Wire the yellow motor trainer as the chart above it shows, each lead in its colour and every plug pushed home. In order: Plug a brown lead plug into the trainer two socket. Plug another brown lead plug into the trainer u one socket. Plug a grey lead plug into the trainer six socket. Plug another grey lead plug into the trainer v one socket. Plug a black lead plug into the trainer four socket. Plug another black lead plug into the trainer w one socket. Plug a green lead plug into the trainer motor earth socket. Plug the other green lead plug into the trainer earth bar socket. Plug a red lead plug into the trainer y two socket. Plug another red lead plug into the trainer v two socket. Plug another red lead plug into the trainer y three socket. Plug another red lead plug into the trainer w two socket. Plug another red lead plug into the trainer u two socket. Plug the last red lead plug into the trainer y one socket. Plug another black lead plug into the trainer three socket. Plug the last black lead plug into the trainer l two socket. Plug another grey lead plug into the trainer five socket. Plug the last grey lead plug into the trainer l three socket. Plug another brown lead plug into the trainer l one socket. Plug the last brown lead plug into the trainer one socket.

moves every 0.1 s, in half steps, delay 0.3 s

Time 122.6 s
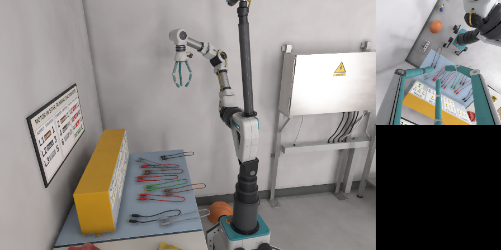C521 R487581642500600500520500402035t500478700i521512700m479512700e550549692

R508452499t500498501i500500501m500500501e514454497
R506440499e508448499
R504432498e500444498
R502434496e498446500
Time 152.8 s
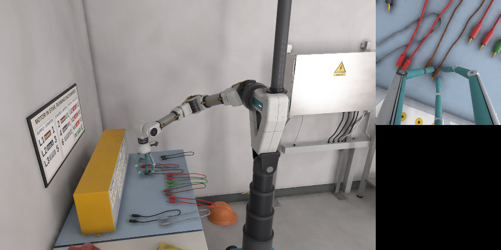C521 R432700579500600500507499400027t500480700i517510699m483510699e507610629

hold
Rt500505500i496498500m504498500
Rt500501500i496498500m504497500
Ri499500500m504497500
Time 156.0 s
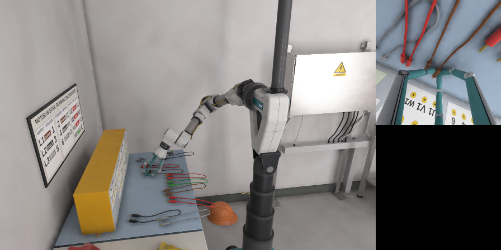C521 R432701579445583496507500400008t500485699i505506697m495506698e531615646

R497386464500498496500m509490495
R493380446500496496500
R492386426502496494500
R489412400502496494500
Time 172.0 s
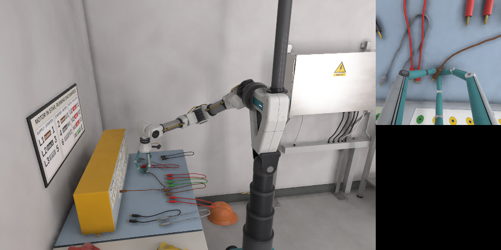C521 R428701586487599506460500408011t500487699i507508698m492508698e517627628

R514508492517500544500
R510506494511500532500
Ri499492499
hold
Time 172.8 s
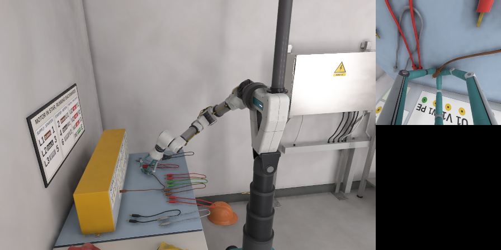C521 R429701586449583521461499408009t500486699i506507697m493507698e530632634

R502484496502500500500t500515495i494487497m509490495
R500462494500496500500
R498436492500490500500t500514495i494487496
R496412488500480498500m507490496
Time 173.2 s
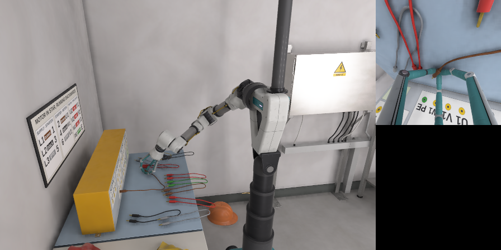C521 R429701586449583521461499408008t500486699i506507697m494506697e530632634

R493390480498468494500
R485386462498460492500
R474394437498454492500
R464432417498452492500
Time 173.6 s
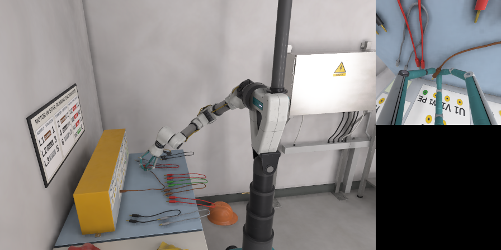C521 R428693585448584519465500406007t500486699i506506698m495505697e529629636

R454480405500452492500
R456526415500458492500
R466556441500466494500t500515495i494487496m505490497
R477564467500476496500
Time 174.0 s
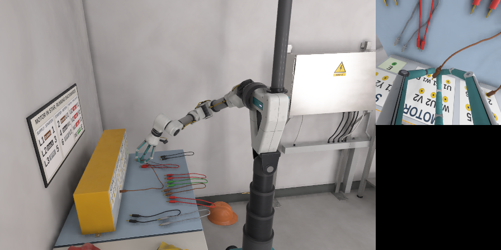C521 R424677576449586505489500401007t500485699i506506698m495505697e524622637

R486558486
R494542494
hold
hold
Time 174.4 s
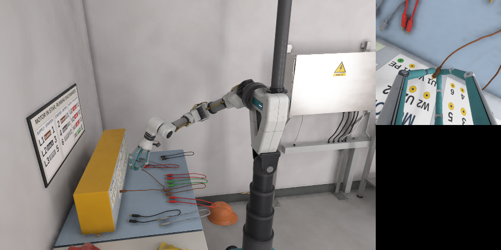C521 R418683564453588495510500400007t500485699i506505698m495505697e518624631

hold
Ri495487496m504490497
hold
hold
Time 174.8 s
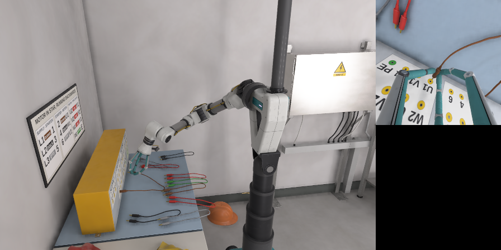C521 R417689563453588494512500401007t500485699i506505698m495505697e518626629

hold
R492498496500500496500
R482498496500500492500t500516494m503490497
R474496493502500490500
R476496493502500492500
R484498494502500494500
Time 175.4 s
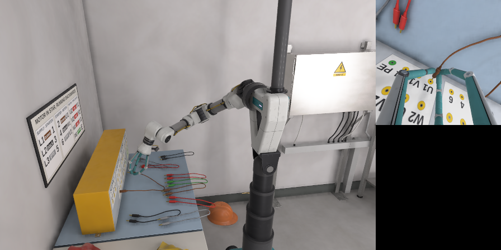C521 R416689564454589494512500401007t500485699i507505698m495505697e518626629

R490500494
R494502494
R494502496500500502500i495488496m502490497
R496500498498500510500
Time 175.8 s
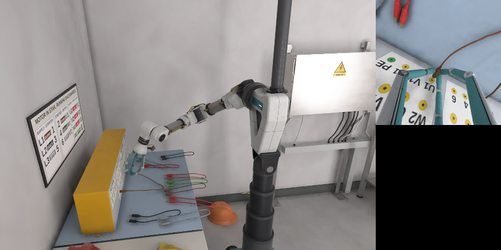C521 R412689563458591495512500401008t500485699i507505698m494505697e513625625

R498498498498500518500
R502494498497500528500
R504492498495500534500
R500490498497500522500
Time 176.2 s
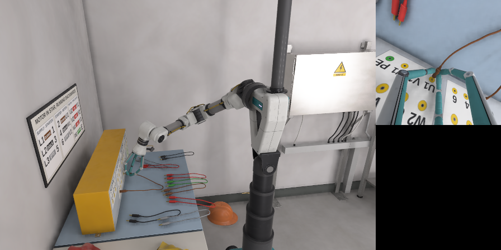C521 R411690562456590494512500401008t500485699i506505698m494505697e513625624

R498490498498500506500m501488498
R496490496500500498500
hold
hold
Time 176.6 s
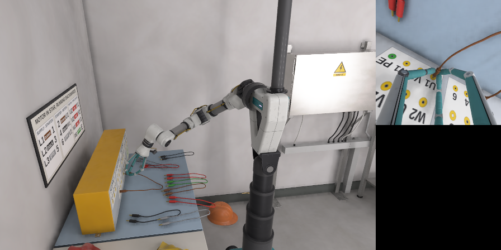C521 R410689562444583493512500401008t500485699i506505697m494505697e519628628

hold
R500498498t501527489i486483492m510483492
R498500498t501534485i478479487m518478487
R494498498i478478486
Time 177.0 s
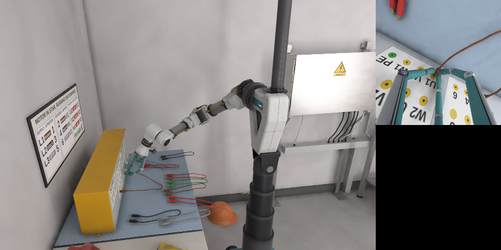C521 R410688562445584493512500401007t500485699i507505697m495505697e518628627

R488498496500502500500t501530487
R484496496
R482496496500504500500
R482496496t501530487m515477488
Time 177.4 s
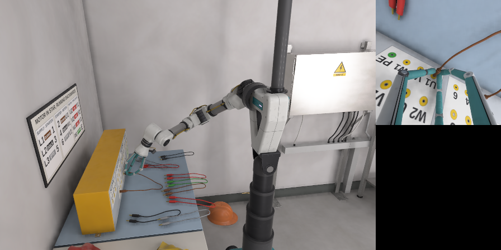C521 R409689562446584493512500401006t500486698i505505697m496505697e518628627

R482496496
R482496496500502502500
R484496496t501531487m513477489
R484496496
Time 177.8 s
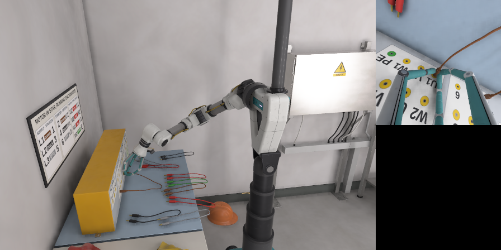C521 R407689562446584494510499401006t500486698i506505697m497505696e516628625

Rt500529488i472483484m523483486
hold
hold
hold
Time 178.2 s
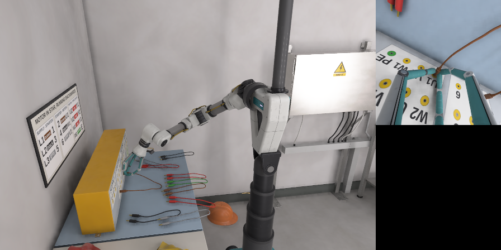C521 R407689562446584494510500400005t500486698i506504697m498505696e515628624

hold
R494498496
R500498496500500500500t500521493i478486489m516486491
R502496496t500507498i492495497m506495497
R504496496t500499500i501500500m500501500
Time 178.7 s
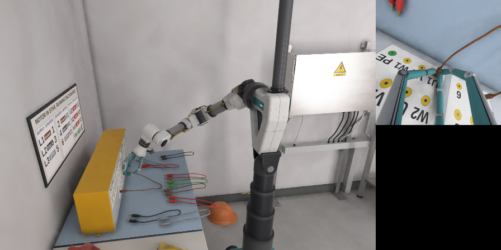C521 R406689562445584495509500400006t500487698i507506697m500506695e515628624

R504498496t500499500i501500500m499501500
R506496496t500499500i501500500
R510490498t500499500i501501500m498501500
R518478500m498501500
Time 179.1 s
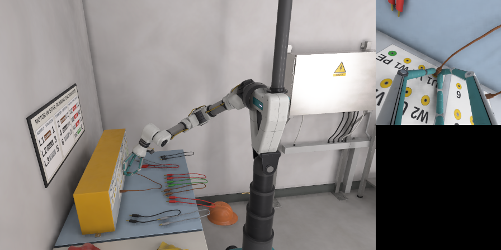C521 R407688562445584495509500400009t500485698i509507698m499507696e516628625

R528462511500504498500
R535450525500508494500t500499500i504501500m494502501e507470534
R535452557500516486500t500499501i505501501m491502503
R526466589499526476500t500499501i505501501m490501503
